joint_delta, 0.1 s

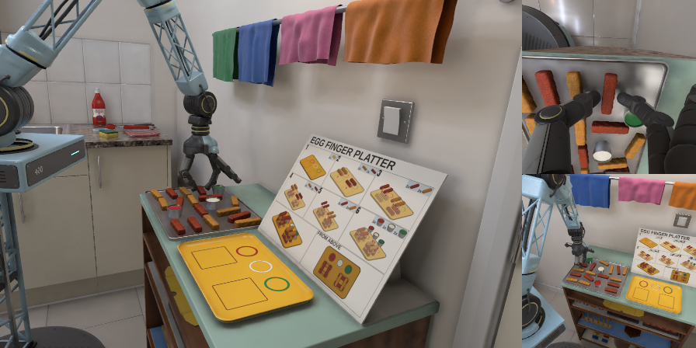R joints -13 32 17 122 -20 27 23, 546 248 895, 2 1 -100, 92 39 2, 26, tips 0 -26 176, 30 124 158, 0 23 178, -30 125 157. Torso joints 519. Camera 673 -961 1277, 6 96 -27, 100 -5 5

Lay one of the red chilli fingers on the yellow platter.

R496500497500503500509499t500501500i500501500m500499500r500500500
